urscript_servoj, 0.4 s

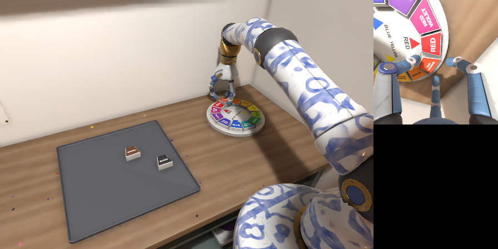R joints 8 70 -19 41 18 71 -16, 682 -157 844, -1 0 -100, 100 -8 -1, 54, tips 0 -43 147, 27 16 147, -26 15 147. Torso joints 524. Base. Camera -10 376 1385, 69 -36 -63, -45 -89 3
servoj([0.1356, 1.2178, -0.3252, 0.7218, 0.3203, 1.2446, -0.2848])
rq_move(158)
set_thumb([0.000, -0.043, 0.147])
set_index([0.027, 0.016, 0.147])
set_middle([-0.026, 0.015, 0.147])
set_torso([0.524])
set_base([0.000, 0.000, 0.0000])

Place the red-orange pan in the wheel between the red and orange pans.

servoj([0.0816, 0.9958, -0.3357, 0.9729, 0.2969, 1.2221, -0.3000])
rq_move(51)
set_thumb([0.000, -0.067, 0.147])
set_index([0.058, 0.034, 0.147])
set_middle([-0.058, 0.033, 0.146])
set_base([0.000, 0.000, 0.0004])
